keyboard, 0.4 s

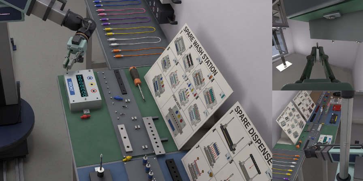R -185 1050 1317, -25 16 -96, 97 -1 -25, 8. Base. Camera 1137, 6 66 75, 100 -9 0

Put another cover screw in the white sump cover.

> f1 x8
